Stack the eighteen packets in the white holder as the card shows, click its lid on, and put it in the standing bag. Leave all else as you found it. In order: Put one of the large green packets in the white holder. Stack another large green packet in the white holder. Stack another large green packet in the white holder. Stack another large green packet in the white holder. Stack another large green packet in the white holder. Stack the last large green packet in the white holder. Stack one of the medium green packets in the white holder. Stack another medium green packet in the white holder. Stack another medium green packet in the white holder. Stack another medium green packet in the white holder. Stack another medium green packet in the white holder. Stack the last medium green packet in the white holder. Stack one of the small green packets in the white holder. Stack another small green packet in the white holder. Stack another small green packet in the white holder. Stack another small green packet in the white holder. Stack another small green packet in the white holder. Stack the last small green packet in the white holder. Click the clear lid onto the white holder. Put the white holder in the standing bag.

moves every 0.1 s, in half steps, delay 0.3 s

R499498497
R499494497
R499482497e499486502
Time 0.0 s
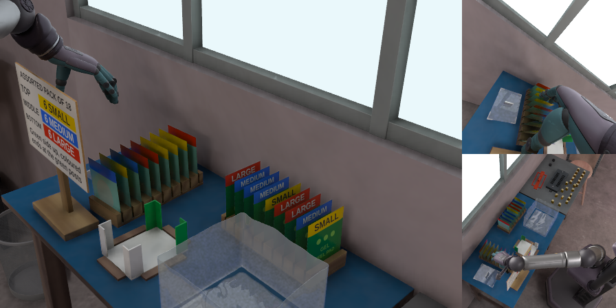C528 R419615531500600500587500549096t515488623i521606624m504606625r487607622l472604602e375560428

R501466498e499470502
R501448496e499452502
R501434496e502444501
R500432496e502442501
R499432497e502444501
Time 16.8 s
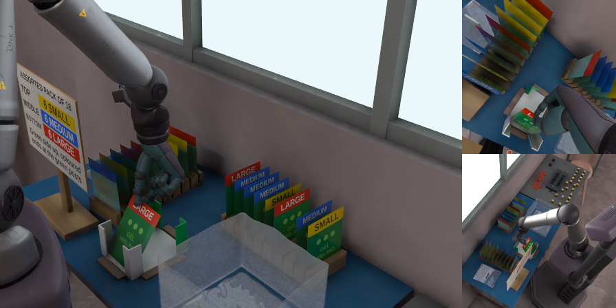C528 R455646480458583463565556552000t516540624i516555625m506545564r490542558l478542552e420519444

R497506497501498496500t500504499i500497499
R497514497502496494500t500501500i500499500
R503524503502492488500t500499500i500501500
R511530511503490486500t501497500i500503500
R516538515505488482500t500494500i499505500
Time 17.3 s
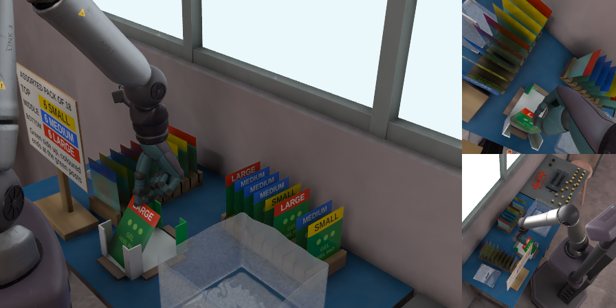C528 R455646480459583463566555551000t516540624i516555625m506545564r490542558l478542552e419519444

R521544519505488482500t500486500i499512500m500500502r500498503l500499501
R519550518505488481500t499488500i499509500m500497505r500497504l501498505
R517554517505490481500t499492500m500499504r500497504l500499504
R512554513505492481500r500500505l500500503
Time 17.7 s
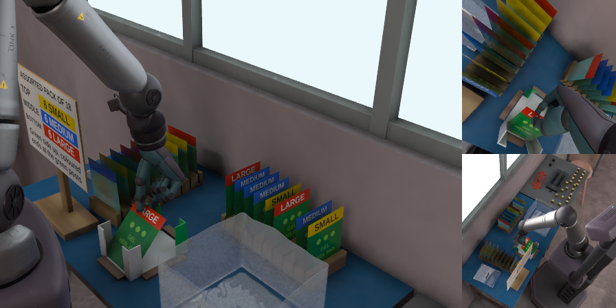C528 R456651481466586462567550555000t516537624i516559625m506545564r490542558l478542552e419521448

R509554510506494483500m500500502l500500502
R507546505506494485500m500500502r500501503
R505536504507496488500m500500502l501499503
R505520504m500500502
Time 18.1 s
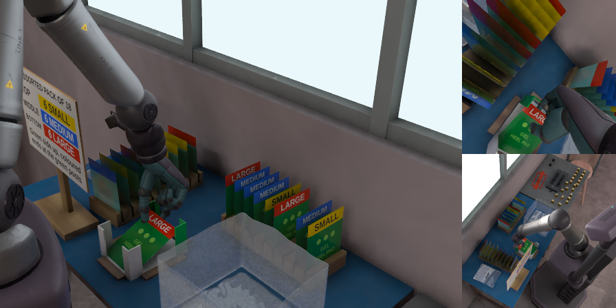C528 R460659485477590463568542560014t515526624i515568625m507543568r490539563l478540556e419525456

R509508505m500500502
R512502509503500497500m500500502
R514498509503500497500m500500502
R510486506m500500502
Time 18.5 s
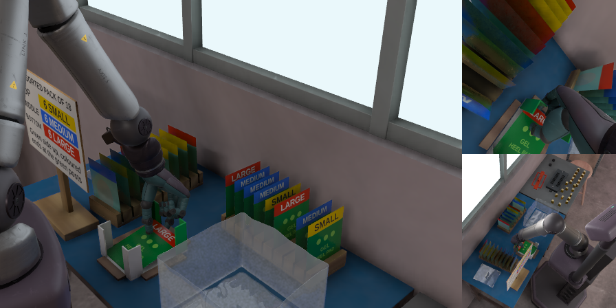C528 R461666486485592465569535563015t515526624i515568625m507543571r490540566l479539559e418529462

R510470502503496499500
R519446496504488500500
R531428491506478502500
R548424486507466503500
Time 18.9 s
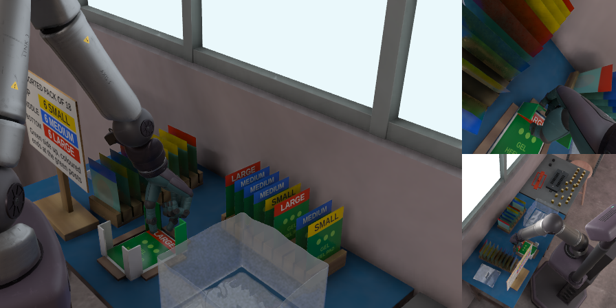C528 R463666487486593466570533564015t515526624i515568625m507543573r490540566l479539560e419530462

R560430482509456504500
R567436481511452504500e588468393
R572440480513450505500e586476394
R572442480513450505500
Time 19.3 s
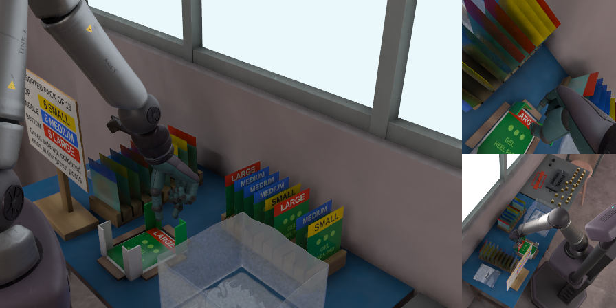C528 R467657487489594467563532571015t515526624i515568625m507543573r490540566l479539560e423524452

R572444480513448505500
R572448480513448505500
R573450479513448505500
R573456479513448505500
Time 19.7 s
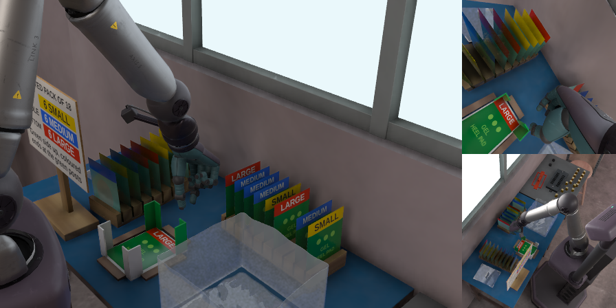C528 R478647484494595471541529587015t515526624i515568625m507543573r490540566l479539560e436519436

R573460477513448505500
R573466479513448505500
R573470479513448505500
R573474479513450505500
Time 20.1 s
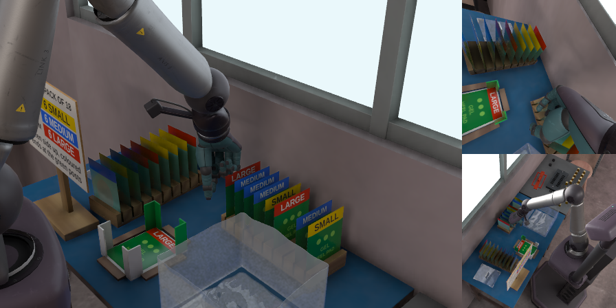C528 R490640482499597476514524596015t515526624i515568625m507543573r490540566l479539560e446520423

R573478479513450505500
R573482479513450505500
R573486479510448506500
R573490479510448506500
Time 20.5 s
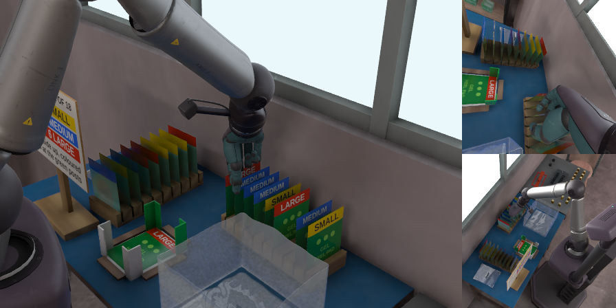C528 R501635479503598483486517597015t515526624i515568625m507543573r490540566l479539560e456523417

R573492479510450506500
R567494481511452504500
R562498483511456504500
R544510485507468503500
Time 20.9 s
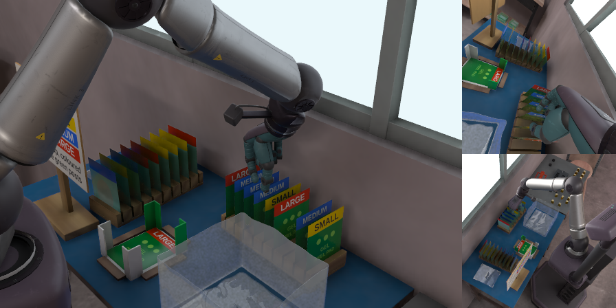C528 R513632477503599490459510590015t515526624i515568625m507543573r490540566l479539560e467531413

R527520491504480501500
R512520496502490501500
hold
R501504498
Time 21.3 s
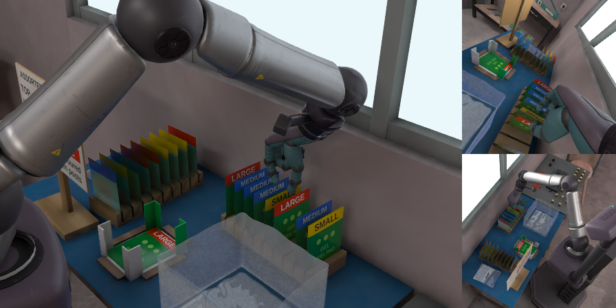C528 R523632474502600497438504578015t515526624i515568625m507543573r490540566l479539560e477540412

hold
hold
R498504499t500510501i500490501
R497512501
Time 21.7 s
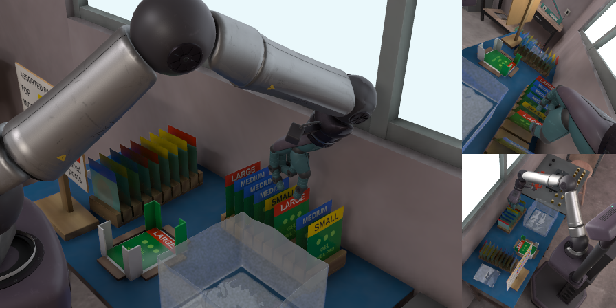C528 R525635474502600498434503575015t515526624i515568625m507543573r490540566l479539560e480543412

R497522501t500502500i500498500
R498526499t501509498i501493498m500501499r500500499l500500498
R499526497t500503500i500498500m500501501r500500501l500499500
R500524496t500503500l500499500
Rl500500501
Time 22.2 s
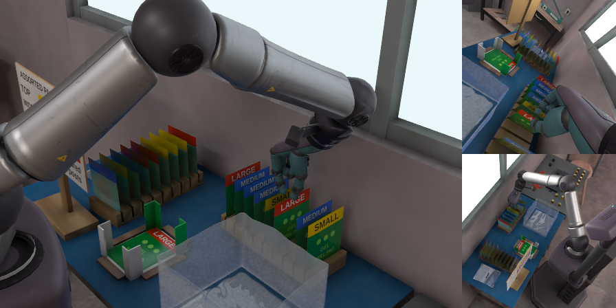C528 R525636474502600498434503575003t515533625i515560626m507543574r490540566l479539560e480544412

hold
hold
hold
Rt500505500i501494500
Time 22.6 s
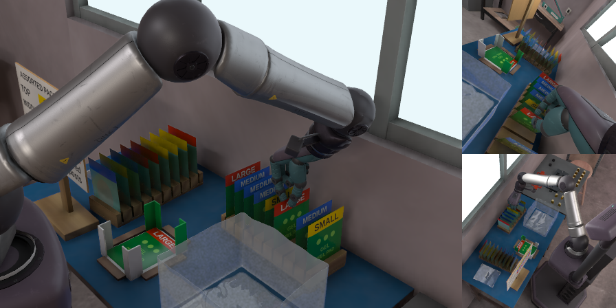C528 R525640474502600497434503575000t515537624i516558626m507544574r490540566l479539560e482546412

hold
Rt500505500i501493499
Rt500502499r500500499
Rt501507497i502491497m500500497r500500497l500500498
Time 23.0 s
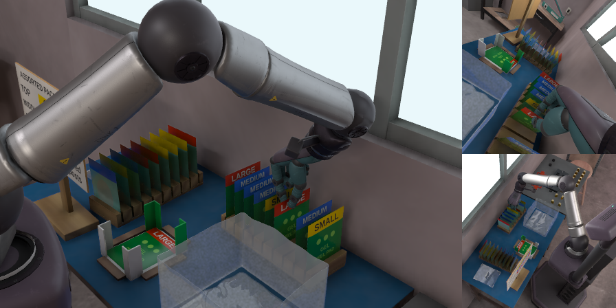C528 R525641474502600497434503575000t515539625i516556627m507544574r490540567l479539560e482546412

Rt501508497l501500497
Rt501510497i501491497m500500497r500500497
Rm500500497r500500497l501501497
R498498499m500500497
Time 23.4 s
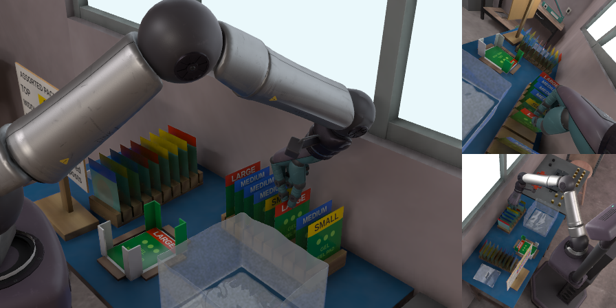C528 R525641474502600497434503575000t515539625i517553626m507544573r490540565l479539559e482546412

R498488499m500500497r500500497l500500498
R498472499m500500497r500500497l500500498
R497446501
R497420501m500500497r499501498l500501498
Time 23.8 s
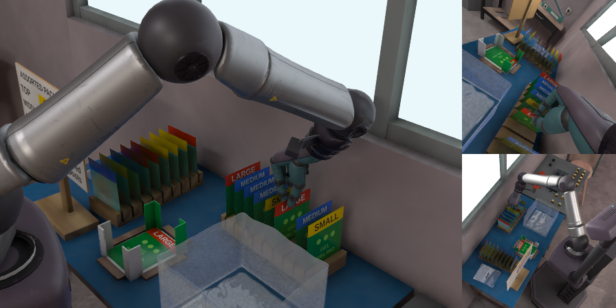C528 R525641474502600498434503575000t515540625i516554626m507544569r491540561l479540555e482546412

R495396502
R495378502
R492366503498502499500
R485366505496506500500i502490497r500502499l500501499
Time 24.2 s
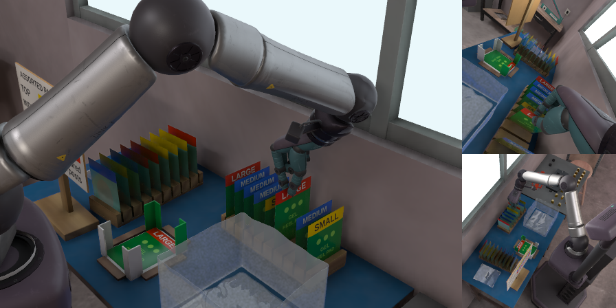C528 R525632474502600498434503575000t515540624i516554626m507544566r490541558l479540553e480543412

R466392511491518501500
R444426517487530501500
R430460520484540502500
R423480522481544504500
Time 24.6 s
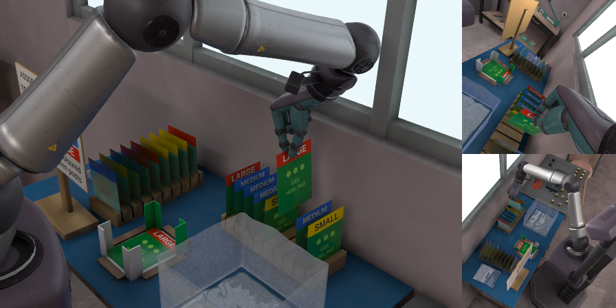C528 R524612475502600496436504577000t515540624i517553626m507544565r490542558l478541552e473536412

R421490521481546504500
R421496521480546503500
R422500519480546501500
R422504519480546501500
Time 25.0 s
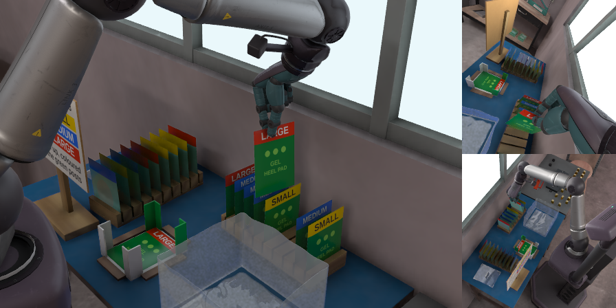C528 R513605478499599487453511587000t515539625i517553626m507544565r490543557l478542552e462527413

R424508520480546501500
R424512520480548503500
R424518520480548503500
R424524520481546504500
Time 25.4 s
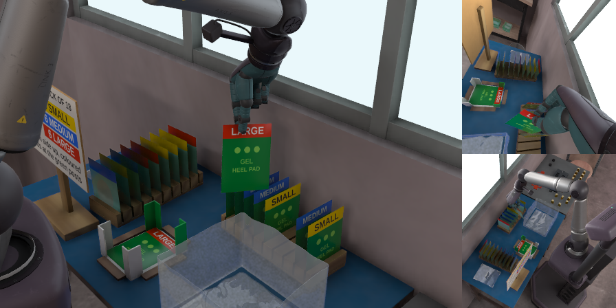C528 R501605481494597477476521595000t515539625i517553626m507544565r490543557l478542552e451521415

R422530519482546502500
R422534519480546501500
R422538519480546501500t503509497i501492497
R424544520480546501500
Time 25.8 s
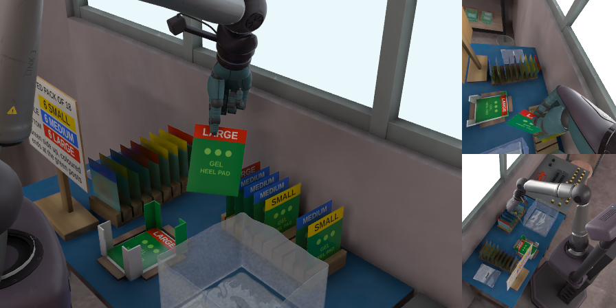C528 R489608484485594469500531595000t515539625i517553626m507544565r490543557l478542552e442517417

R424550518482546502500
R424554518481548504500
R423556517480548503500
R425558516480546503500
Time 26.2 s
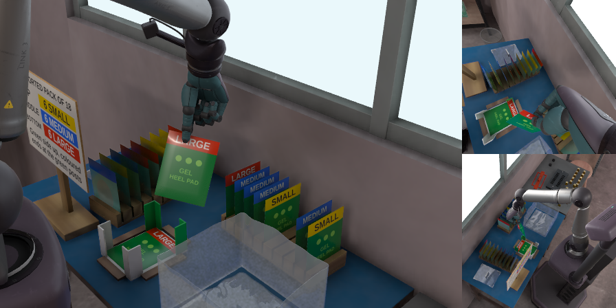C528 R476615487476590464523541588000t516538625i517551626m507544565r490543557l478542552e436515420

R432566515482540502500
R444574511487534501500i500495499
R461568506491524501500
R478556502
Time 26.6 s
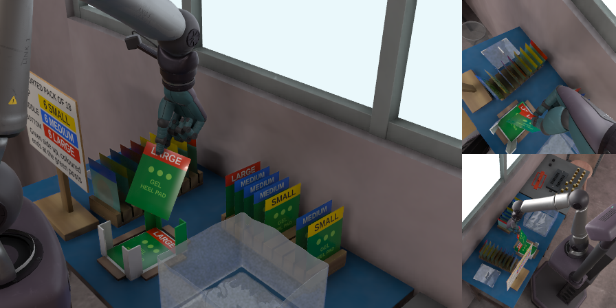C528 R464624491465585462543551575000t516538625i517551625m507544565r490543557l478542552e434516425

R489534500
Ri502491497
R499504497
hold
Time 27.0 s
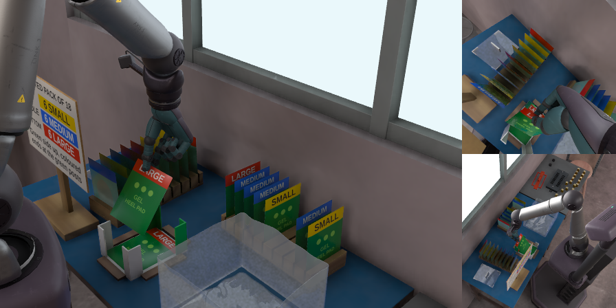C528 R458634492459583462551555566000t516540624i516554626m507544565r490543557l478542552e436518431

hold
hold
hold
R501498496
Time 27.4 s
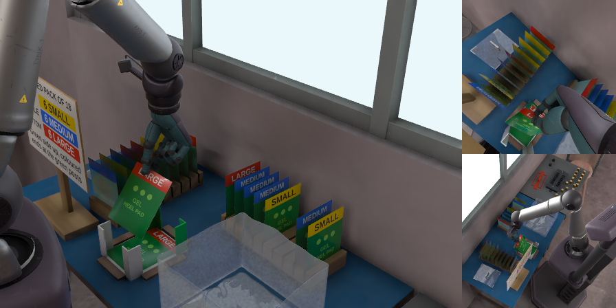C528 R458635492459583463552555566000t516540624i517554626m507544565r490543557l478542552e437518432

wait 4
R504506484507500494500
R511516472510500491500
R520528458510500491500
R525538452
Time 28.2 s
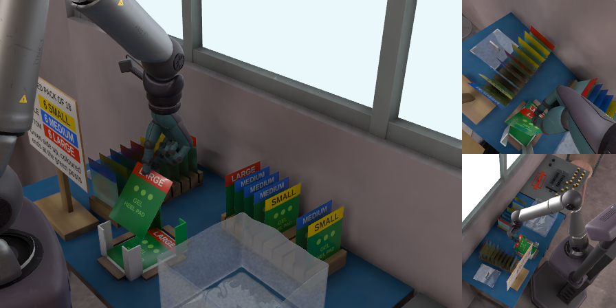C528 R458635492459583463552555566000t516540624i517554626m507544565r490543557l478542552e437518432

R517538455
R505534464503500499500
R493522474
R484512479
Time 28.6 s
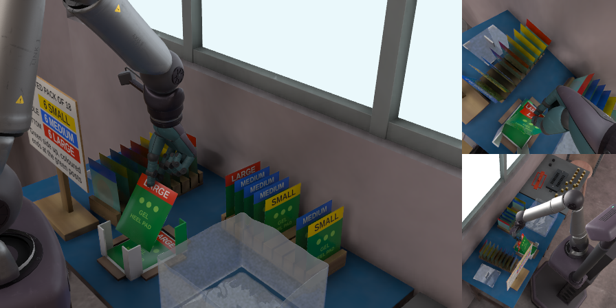C528 R461640487463587467554550568000t516540624i517554626m507544565r490543557l478542552e437518430

R479504483
R473500486
R475500488498502499500
R477502487497506497500
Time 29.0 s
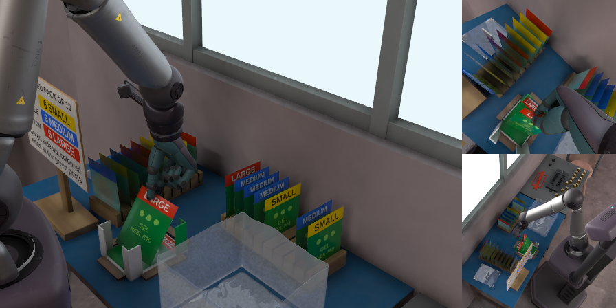C528 R460644483463587467554549568000t516540624i517554626m507544565r490543557l478542552e438518429

R483504483492514493500
R487506482489522489500
R491508484487526489500
R492508488487524489500
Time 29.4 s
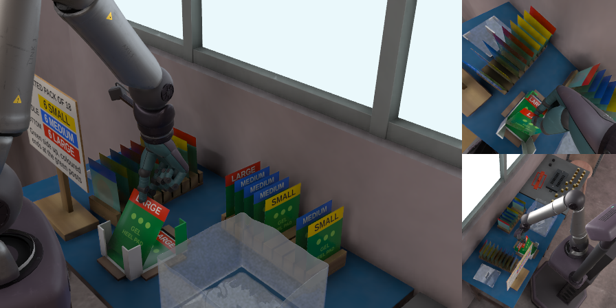C528 R457644481463587467556549567000t516540624i517554626m507544565r490543557l478542552e436517429

hold
R498502495496508494500
hold
hold
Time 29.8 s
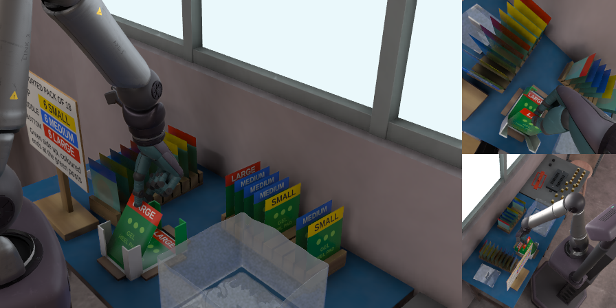C528 R455645479464587466566550556000t516540624i517554626m507544565r490543557l478542552e432516431

hold
hold
R498504499501498498500t501505499i500496499
R498512499500496496500t499500500i500499500
R504522506500492494500t500498500i500502500
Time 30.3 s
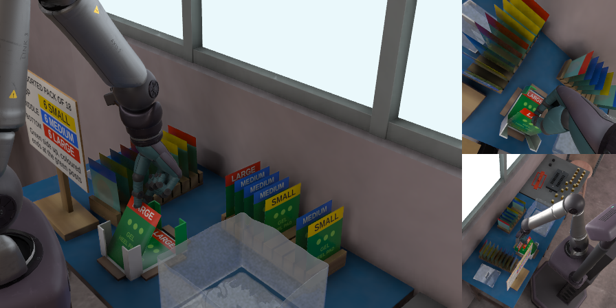C528 R455646479465587466569549554000t516540624i517554626m507544565r490543557l478542552e431516432

R510530512500490489500t500495500i500504500
R517538517501490487500t501489500i499514500m500500502r500500502l500499501
R521544519501490485500t500484499i498520498m500499506r500498503l501498503
R521548519503490486500t499490500i498513498m500500506r500498504l500499502
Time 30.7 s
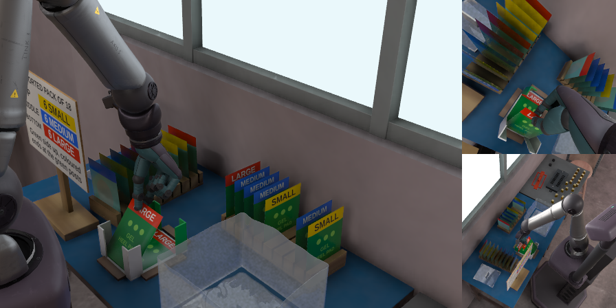C528 R456648479468588465568547556000t515538625i517554626m507544565r490543557l478542552e431517434

R520552516503490486500t499496500i499504499m500500502r500499502l501499505
R515554512503492486500t500501500i500498500m499500504r500500502
R511554511503494486500i500497500m499500502r500500502l501499504
R507550505504496489500t500502500m500500502r500500502l500500502
